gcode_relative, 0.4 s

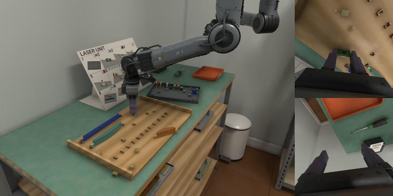R 397 -401 203, 48 -1 -88, 1 100 0, 94. L 336 374 39, 0 1 -100, -67 74 0, 37. Base. Camera -256 975 499, 58 -69 -44, -76 -64 0

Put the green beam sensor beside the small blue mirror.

T2 G91 G1 X0.2 Y0.1 Z10.7 A0.0 B0.0 C0.0 S26.8
